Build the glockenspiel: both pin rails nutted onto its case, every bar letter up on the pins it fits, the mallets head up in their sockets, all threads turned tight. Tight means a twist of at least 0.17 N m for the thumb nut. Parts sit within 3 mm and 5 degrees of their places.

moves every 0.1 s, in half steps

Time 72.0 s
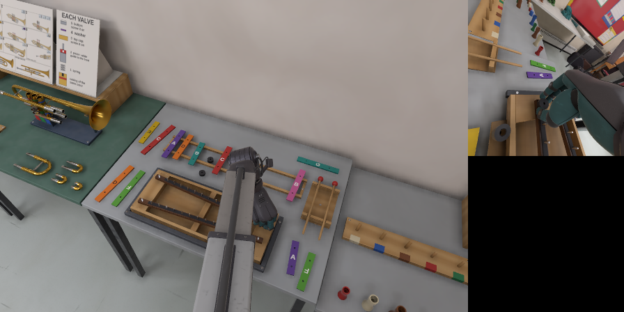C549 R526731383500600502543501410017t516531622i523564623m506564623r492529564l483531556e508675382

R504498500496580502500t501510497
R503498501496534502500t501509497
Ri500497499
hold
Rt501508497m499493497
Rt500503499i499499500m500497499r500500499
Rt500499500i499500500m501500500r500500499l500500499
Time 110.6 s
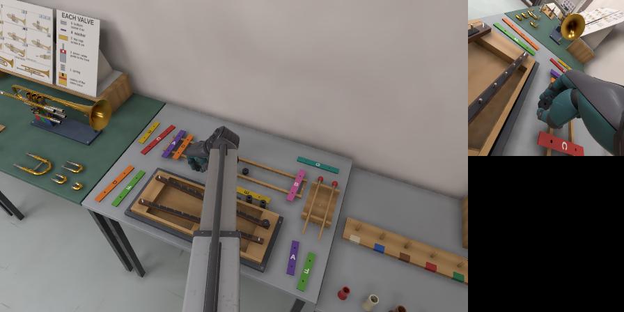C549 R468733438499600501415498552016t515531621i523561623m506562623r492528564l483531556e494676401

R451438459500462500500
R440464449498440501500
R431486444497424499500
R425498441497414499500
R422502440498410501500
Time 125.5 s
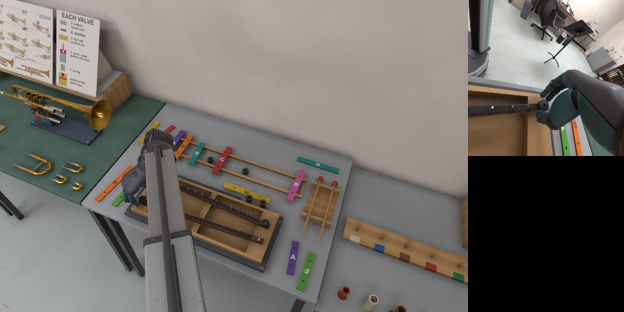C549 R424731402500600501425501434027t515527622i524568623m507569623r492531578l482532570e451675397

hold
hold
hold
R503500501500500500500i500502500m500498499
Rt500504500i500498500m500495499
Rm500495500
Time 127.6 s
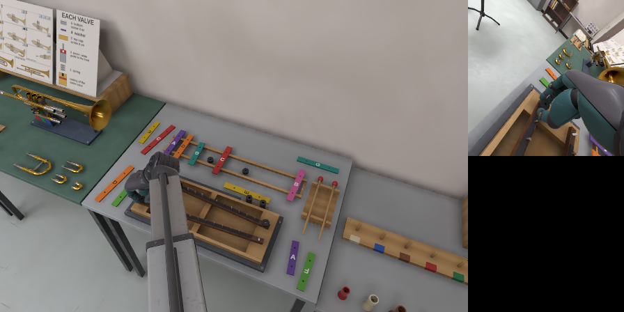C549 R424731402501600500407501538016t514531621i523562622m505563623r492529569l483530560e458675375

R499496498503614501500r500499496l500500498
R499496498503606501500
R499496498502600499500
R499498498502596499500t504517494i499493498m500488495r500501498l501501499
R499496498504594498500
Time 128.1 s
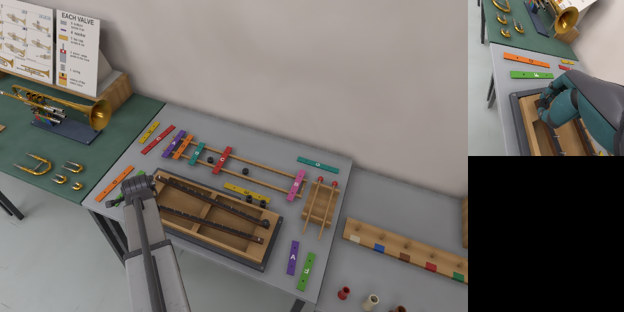C549 R424732402500600499467501594016t514532621i524563622m505564623r492528566l483530557e446675356

R499496498504594498500
R498496501502602499500t503515495r499500498
R498496501502610499500
R498496501501612497500
R501496502501614497500
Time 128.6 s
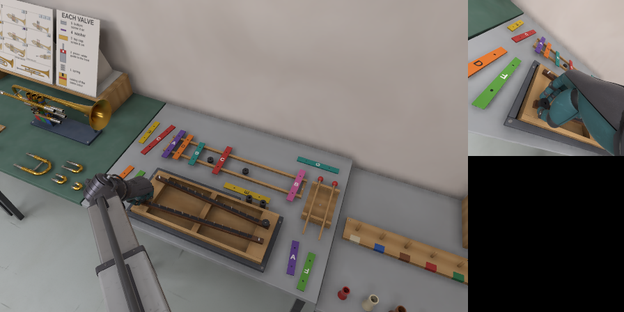C549 R424732403500600499555501583016t515533621i524563623m506564623r492528564l483531556e425675357

R501496502501614497500
R501496502501616497500
R501496502499614498500
R503496501500612500500t502514495m500489496l500500501
R503496501500612500500
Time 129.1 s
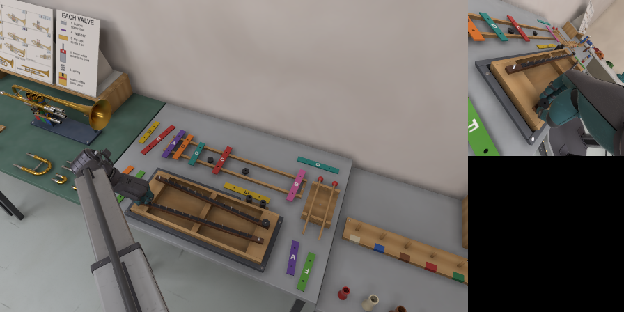C549 R424732403500600501600500497016t516532622i524563622m506563623r492528564l483531556e410676379

R503496501497606499500t501514495
R501496502497568499500m500490496
R500496500497528499500
Rt501513495i498493498
hold
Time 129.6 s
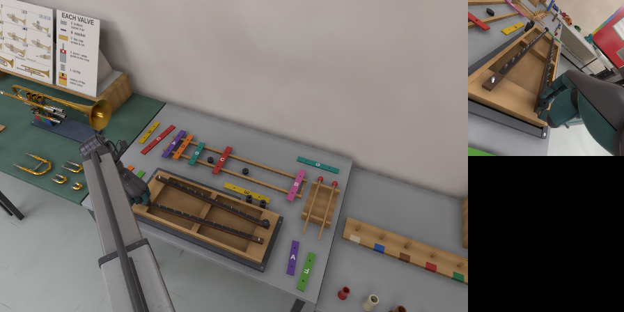C549 R424731403501600499586499449016t516532622i523563622m506563623r492528564l483531557e410677393

R502496499t500510497i499495499m500493497
R502496499501500502500t500503499i500498500m500497499r500500499
R502496499501496502500t501500500i501500500m500501500r500500499l500500499
R502494499501484502500t500499500i500501500r499500500l499500500
R500490500500466500500m500501500r499500500l500500501
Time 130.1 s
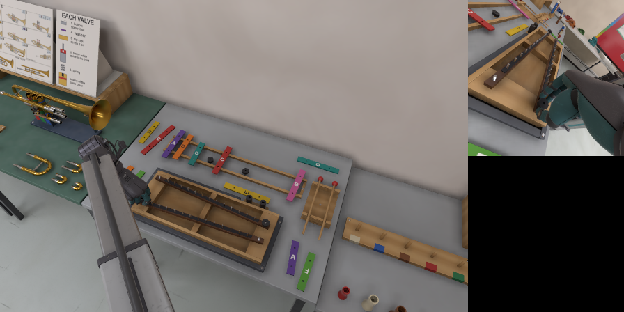C549 R424731403500600500590500456020t516530622i524565623m506565623r491528564l482531556e410676391

R500488500500432500500t499499500i500501500r500500501l501500501
R500490500501400502500t500497500i500503500m500503500r501500500l501500500
R502494499501382502500m500502499
R502496499502380499500r500500499
R501498497502380499500t500499500i500499500m500501500r500500501l500500502
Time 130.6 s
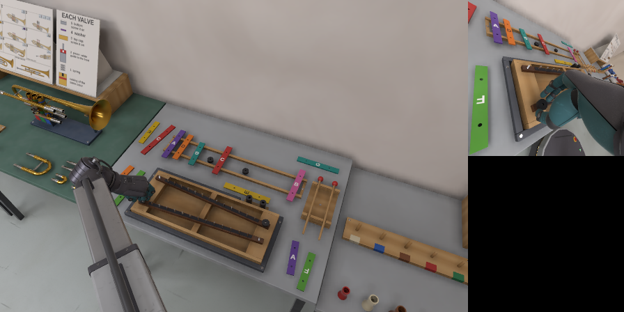C549 R423729403500600499589501545026t516527622i524568623m506568623r492528565l483531556e413674369

R501498497503380501500i500499500r500500503l500501505
R504498498501378502500t499499500i499500500r499502507l500500506
R504498498501382502500i500501500r499502506l500501509
R504498498504388503500r500501504l500500505
R504498498502394504500r500501503
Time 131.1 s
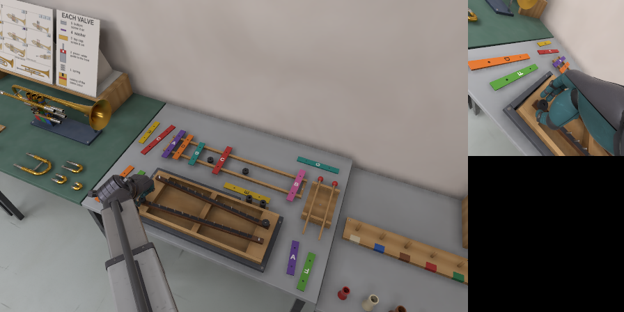C549 R423729402501600499505501600027t515526622i524568623m506569623r492530573l482531565e434673353

R504498498502400504500r500501503l500501502
R504498500502406504500l500501502
R505498502502408504500r500501503l500501502
R505498502499402503500l500501504
R505498502499394503500r500500502l500500504
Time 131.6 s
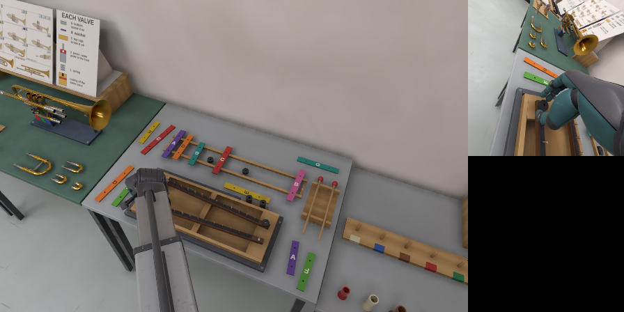C549 R424730402502600500426501568027t515526622i524568623m506569623r492531577l482532569e453673361

R504498503497388504500
R504498503497382504500
R504500503497380504500
R504500503497380504500
R504504503496382502500
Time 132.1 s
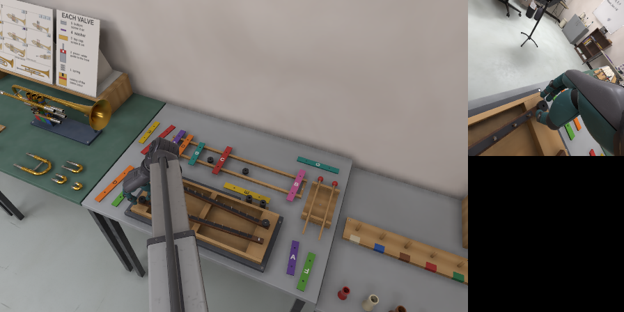C549 R424730402500600502405501468027t515526622i524568623m506569623r492531579l482532571e457674387

R504510503496384500500
R504508503496418500500
hold
R503498501497492499500
hold
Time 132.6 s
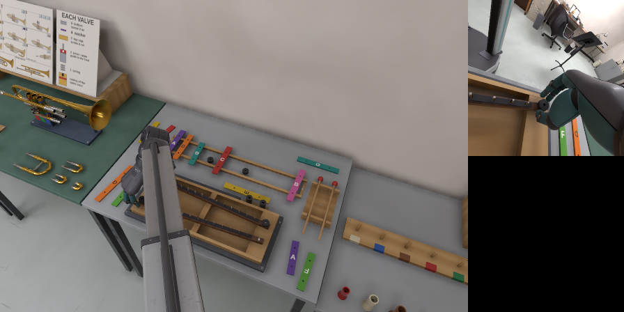C549 R424731403500600500430500428027t515526622i524568623m506569623r492531579l482532571e448676401

Rt500501500m500498500
Rt500505500i500496500m500495500
Rm500494500
Rt500502500i500496500
Rt500504499i499500500m500499499r500500499
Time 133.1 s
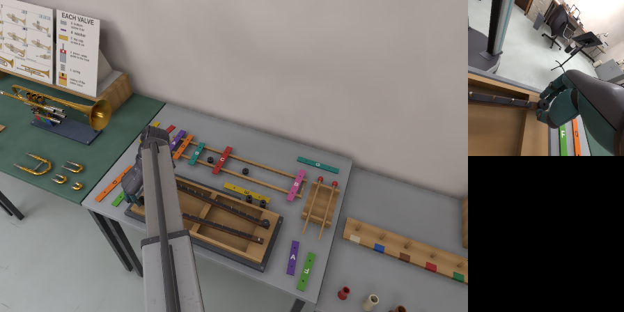C549 R424731403500600500430500428021t515528622i524564623m506564623r492531579l482532571e448676401

Rt501511496i499497499m500496497r500499497l501500498
Rt502518493i499494498m500492496r500499496l502499496
Rt502519493i499493498m500491497r500499496
R501498497501504502500i499493498r500499496l502499496
R501498497501536502500m499491497r500499496l501499496
R501498497500580500500r500499496l501499496
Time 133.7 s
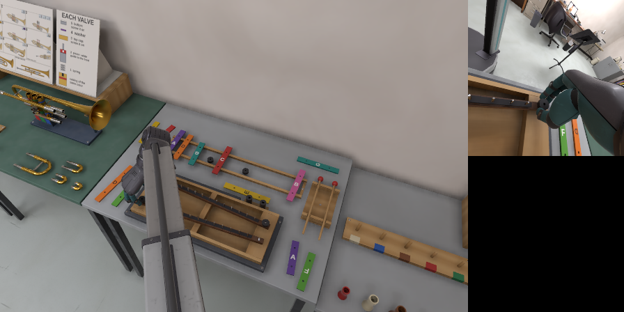C549 R424731403500600500428500431017t515530622i523562622m507563622r492530574l483531565e450676400

R501498497500606500500i499494499r500499496l501499496
R500498496503612501500r500499496l501500497
R500498496503614501500r500499496l501500498
R501498497503614501500t503519493r500499496l500501498
R501498497503614501500
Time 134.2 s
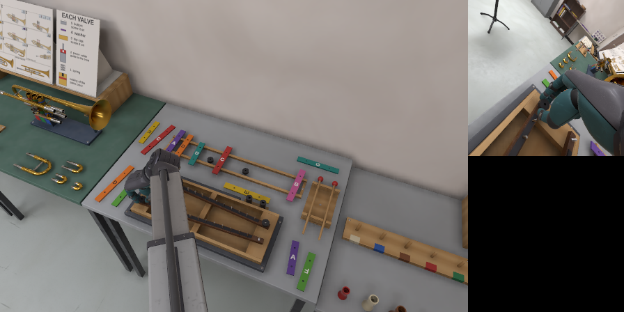C549 R424731403501600500404501528016t513531621i523562622m506563623r492528568l484530559e458675375

R501498497503612501500t505518493r500500496l500501499
R499498498503608501500
R498498496503602501500
R498498496502596499500t505516495i499493498m500490496r500500497l500500499
R496498497502594499500
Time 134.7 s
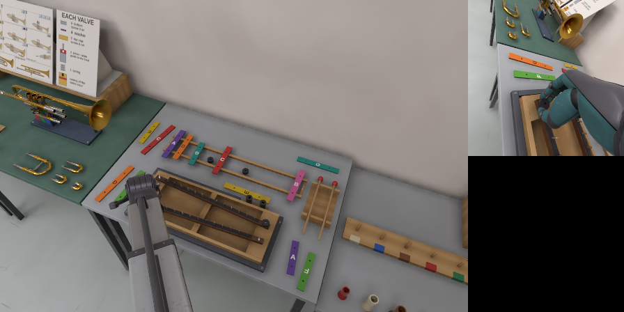C549 R424732402500600499458501591016t514532621i523563623m506564623r492528565l483531558e447675356

R497498499504596498500
R498498501504602498500
R498496501502608499500t504514495r499501499
R498496501502614499500
R498498501501614497500t503512495
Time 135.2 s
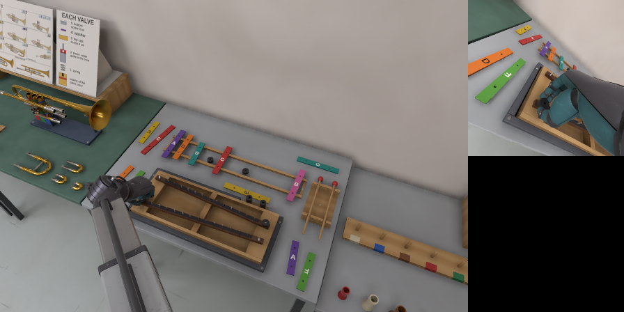C549 R424732403499600500555500584016t515533621i524564623m506565623r492529564l483531556e425675356

R499496503499614498500
R499496503499616498500t503512496m500490496
R501498502499612498500t503514495m500489496
R501498502499614498500t503515495i499491498
R501496502500614500500
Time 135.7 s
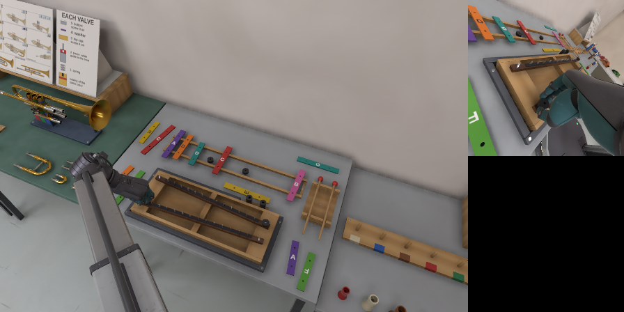C549 R424732403500600500600500497016t516532621i524564623m506564623r492529564l483531556e409676379

R501496502500608500500
R503496501498570501500
Rt502513495m499490496
Ri498492498m499491496
Rt502512496i498493498
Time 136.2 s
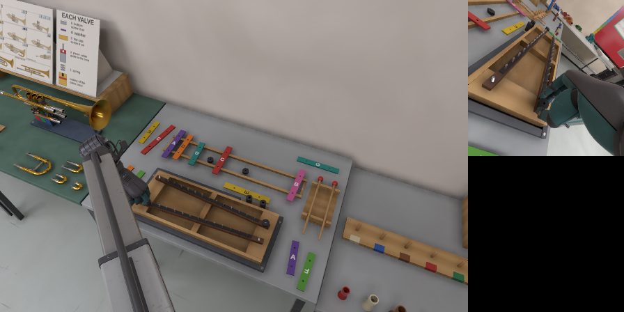C549 R424731403500600500586500449016t516532622i524563623m506564623r492529564l483531556e411676392

Rt501509497i499495499m500494498r500500499
Rt500503499i500498499m500498499
R500496500500498500500t500499500i501500500m500501500r499500500
R500494500500486500500r499500500
R502492499500466500500i500501500m500501500r500501500
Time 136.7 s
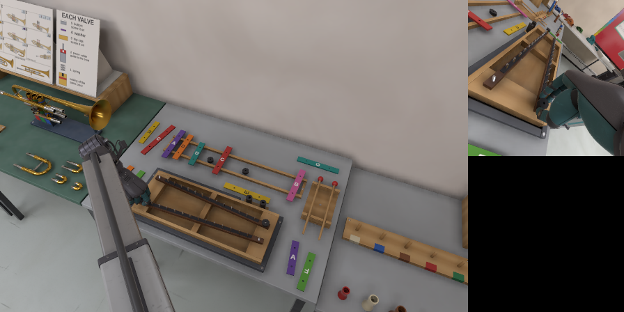C549 R424731403500600500588500452020t516530622i525565623m506566623r492529564l483531556e410676391

R502490499501430502500t500499500r500500499
R502490499501400502500t500497500i499503500m500503500
R502492499502384499500
R502496499502380499500r500500501l500500502
R501498497502380499500r500500503l500500506
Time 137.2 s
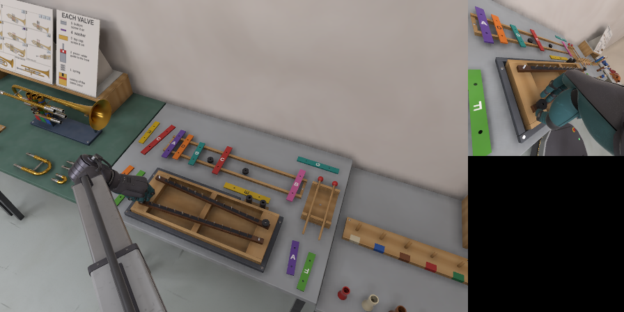C549 R423730403500600499594501535026t516527622i524568623m506569623r492529564l482531557e413674369

R501498497501380502500t499499500r500501509l500499507
R501498497501378502500l500501507
R504500498501380502500r500501505l500501504
R504500498504386503500r499502505l500502507
R504498498502394504500
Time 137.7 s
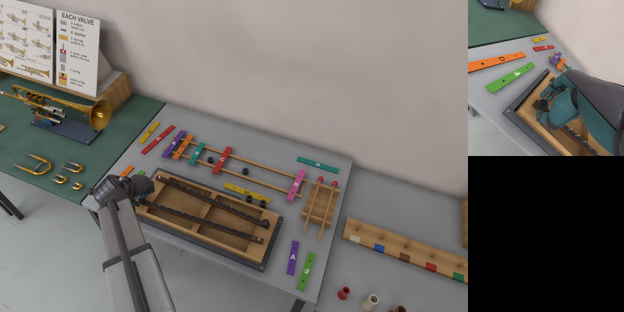C549 R423730402501600498524501597027t515527622i524568623m506569623r492530574l482531565e434673353

R504496500502402504500
R504498500502406504500r500500501
R505498502502408504500
R505498502499402503500
R505498502499394503500
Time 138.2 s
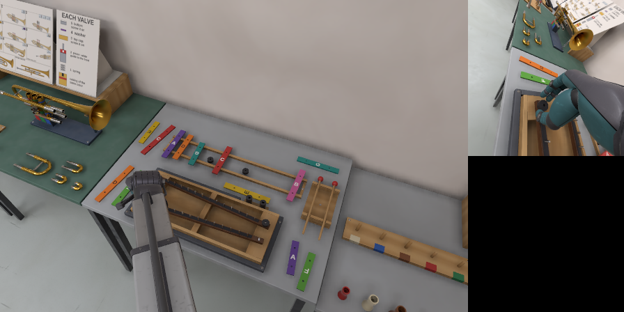C549 R423730402501600500440501580027t515527622i524568623m506569623r491531578l482532570e452673361

R504498503497388504500
R504498503497382504500
R504500503497382504500
R503500501497380504500
R504504503496380502500
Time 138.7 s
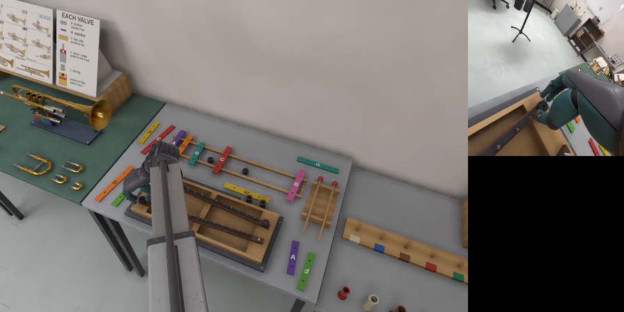C549 R424730402500600502402501479027t515527622i524568623m506569623r491531578l482532570e456674387

R504510503496382500500
R504508503496418500500
R501502502496462500500
hold
hold
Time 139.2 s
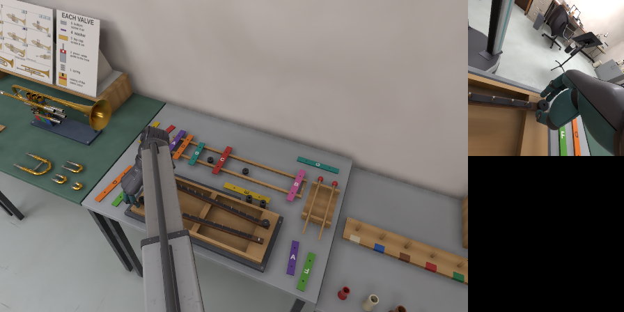C549 R424731402500600500430500428027t515526622i524568623m506569623r491531578l482532570e448676401

Rm501498500
R503500501i500496500m501495500
Rm500494500
Ri500495500
Rt500505499i500499500m500498499
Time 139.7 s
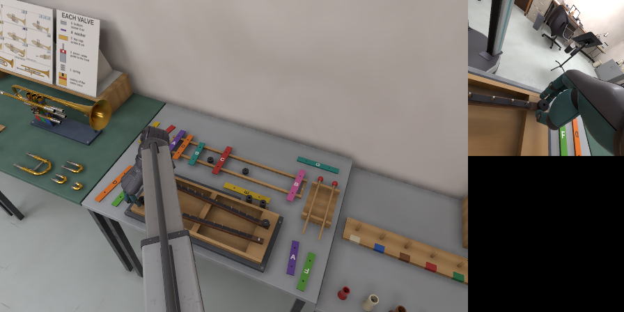C549 R424731402500600500430500428022t515526622i524564623m506563623r491531578l482532570e448676401

Rt501512497i499496499m500495498r500499497l501500498
Rt502519494i499493498m500492496r500499496l501499496
Rt502520493i499492497m499491496r500499496l502499496
R502498499501504502500i499493498m499490496r500499496l502500496
R502498499501536502500r500499496l502500496
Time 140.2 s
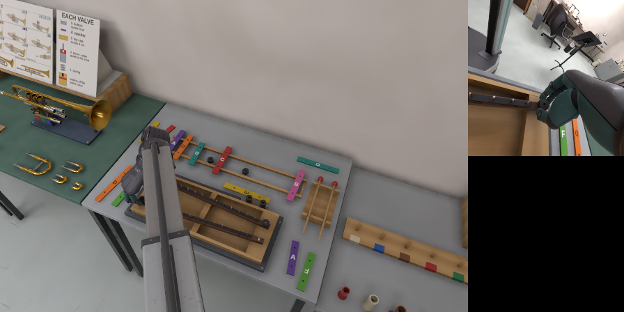C549 R424732403500600500428500431017t516530621i523561622m506562622r491530574l484531564e448677401

R501498497502580499500r500499496l501499496
R501498497502606499500t501518494r500499496l500499496
R501498497501614502500r500499496l500500497
R501498497501614502500r500499496l500500498
R501498497503614501500t504519493r500499496l500500498
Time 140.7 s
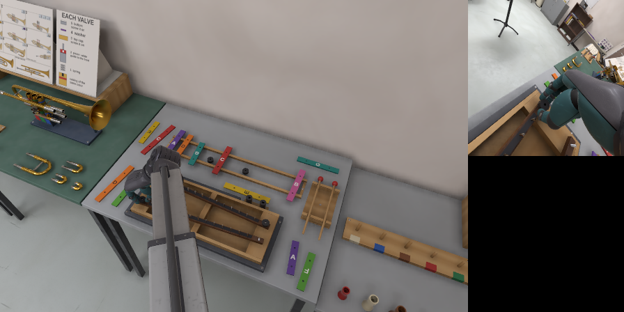C549 R424732403501600499402501518016t513530621i523561622m506562623r492528568l484530559e458676381

R501498497502614499500r500500496
R501498497503614501500
R501496497504604500500
R498496496504596500500t505517494m500489495r500500497
R498498496502592499500
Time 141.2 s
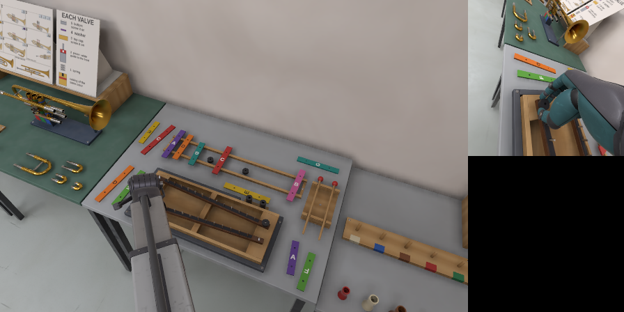C549 R424732403500600500449501586016t513531621i523562622m506564623r492528566l483530557e450675358

R498498496502594499500
R497496499502594499500
R497496499502602499500t505515495i498491498m500486495r500501498l501501500
R498498501501608497500
R498496501501614497500
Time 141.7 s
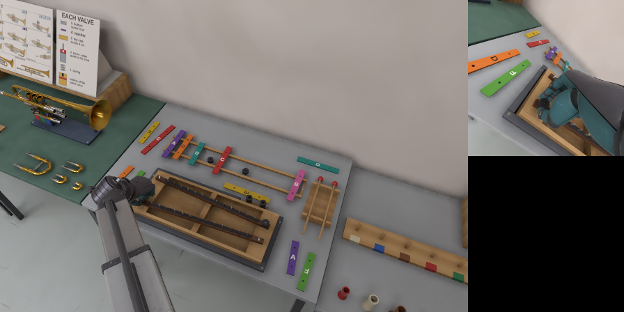C549 R424732403500600499544501590016t514532621i523563623m506564623r492529565l484531556e430675354

R498496501501616497500t505513495m499489495r500500498l500500501
R498498501501616497500t504512496m499490496
R498498501501612497500t503511497i499491498
R500496500499614498500m500489496
R501496502500614500500
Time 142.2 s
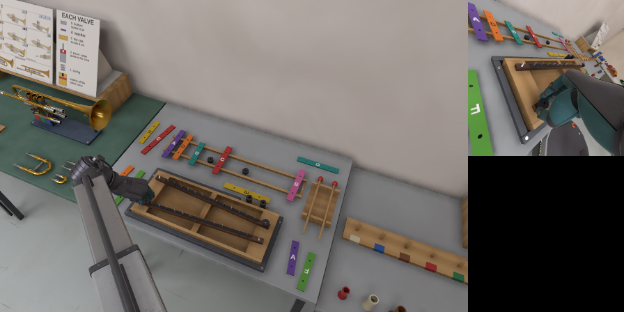C549 R424732403500600500598500519017t516532622i524564623m506564623r492529564l483531556e411676373

R501498502500614500500t501510497i498491498m500490496
R501498502498608501500t501509497i499493498m500492497
R501496502497572499500t501508497i499494498
R500496500497530499500t500507497
R500498500t501508497
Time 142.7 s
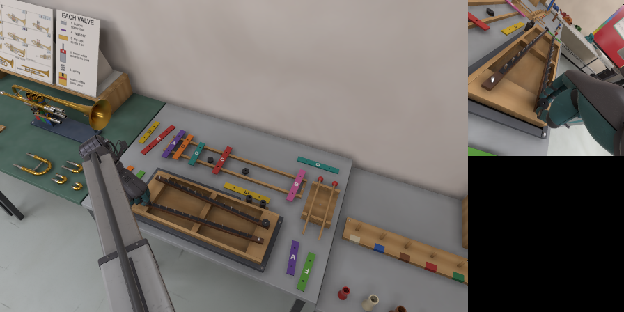C549 R424732403501600500586500448017t516531622i524564623m506563623r492529564l483531556e410677392

Rt501512496i498492498m500490496
Rt501511496m500491496
Rt500504499i500497500m500497499r500500499
R500496500501496502500t500499500i501500500m500501500r500499500l500500499
R500494500501484502500i500501500r499500500l500500499
R500490500500468500500t500499500m500501500r500501500l500500501
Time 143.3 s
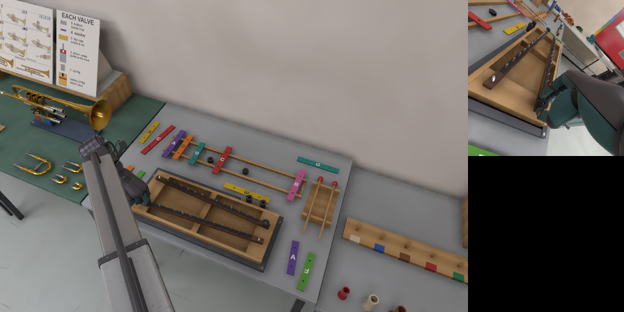C549 R424731403500600500588500452020t516530622i524565623m506565623r492528564l483531555e410676391

R500488500500436500500t500499500i499501500r500501500l500500501
R500490500500402500500t500497500i500502500m500502500
R502492499500382500500i500501499m500501499
R502496499500380500500
R502498499501378502500i500499500
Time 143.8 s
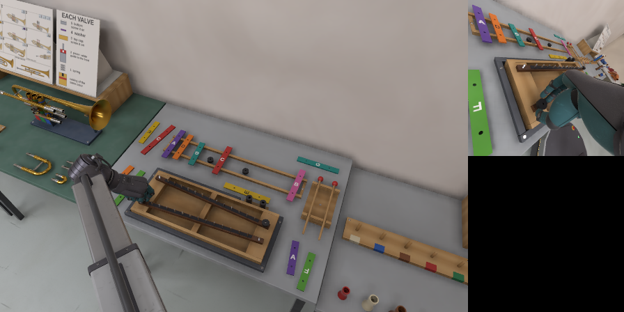C549 R423730403500600499597500523025t516527622i524568623m506568623r492529565l483531556e412674370

R502498499503380501500
R503498496503380501500r500500501l500500502
R503500496501380502500
R503500496501386502500m500501500r500500503l500500503
R504498498502396504500m500501500
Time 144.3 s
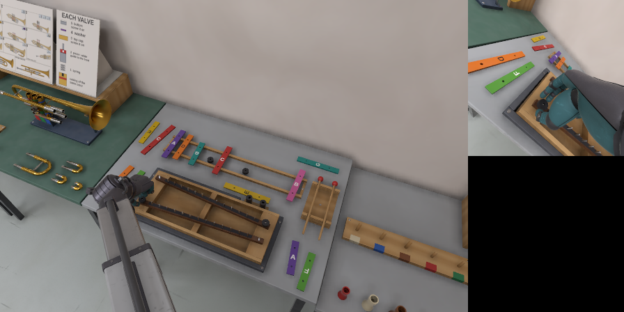C549 R423730402501600499525501597025t516527622i524567623m506568623r492529566l482531558e434673353

R504498500502402504500m500501500
R505498502502406504500
R505498502500408504500
R505498502499402503500t499500500i500501500r500500503l500500502
R505498502499394503500i500502500r499501507l500499506
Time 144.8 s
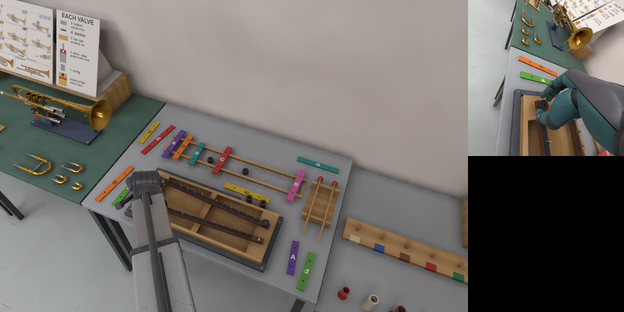C549 R423730402502600500435501576026t516527622i524567623m506569623r492529569l482531560e452673361

R503498501498388505500t499499500r499502508l500501507
R503498501498384505500l500502507
R504498503497382504500r500501503l500502506
R504500503496380502500
R504504503496378502500r500500501l500500502
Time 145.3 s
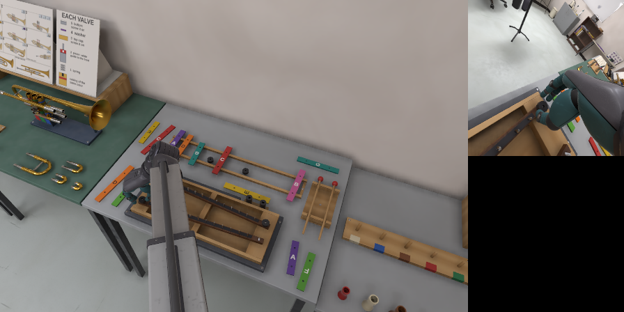C549 R423730402501600501402501481028t515526622i524568623m506569623r491531578l482532569e456674387

R504510503496382502500l500500502
R504508503496414500500l500500501
R503502501497462499500
hold
hold
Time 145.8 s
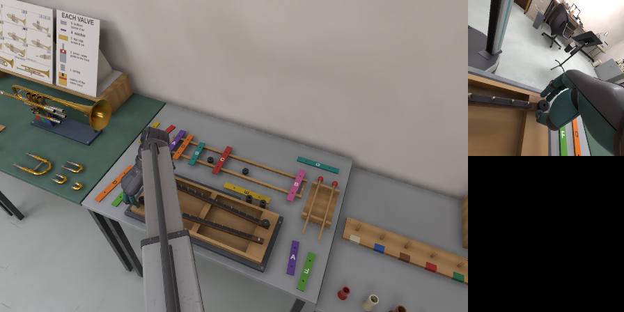C549 R424732402500600501430501429028t515526622i524568623m506569623r491531578l482532570e448676401

R503500501498500501500m500499500
Rt500503500i500497500m500496500
Rt500504500i500496500m500495500
R503498501t500499500i500496500m500495500
Rt500501500i499500500m500499500
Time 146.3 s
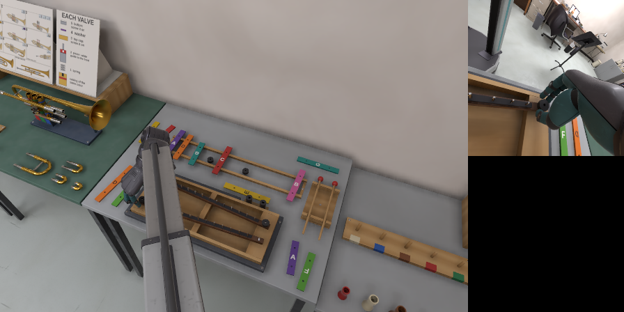C549 R424732402500600500430500429023t515527622i524565623m506564623r491531578l482532570e448677401

Rt500507499i499499500m500498499r500500498l500500499
Rt501515496i499494499m500494498r500499496l501499497
Rt502520493i499491498m500491496r500499496l502499496
Rr500499496l502499496
R501498497500532500500t501519493i499493498m500491496r500499496l502500496
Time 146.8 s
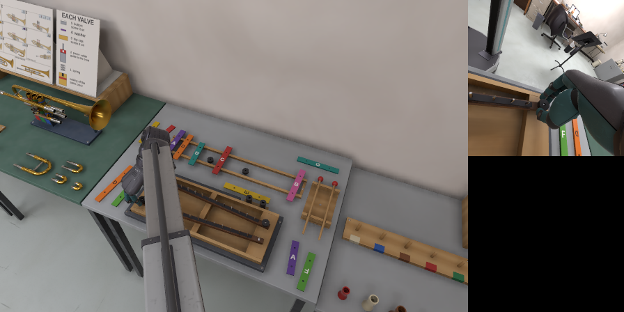C549 R424732403500600500430500429017t516530621i523562622m506562622r491530575l483531566e448677401

R501498497500576500500r500499496l501499496
R501498497500604500500m499491497r500499496l501499496
R501498497502612499500r500499496l500499496
R499498498503616501500t504519493r500499496
R499498498503614501500r500499496
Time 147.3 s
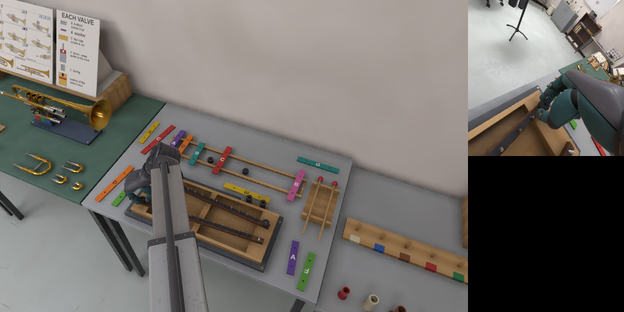C549 R424732402501600500400501496017t513530621i523561622m506563622r492529570l484530560e458676381

R501498497503614501500r500499496l500501499
R500498496503612501500
R500498496503606501500
R498498496504598500500t505517494m500489495r500500497l500501499
R498498496502592499500
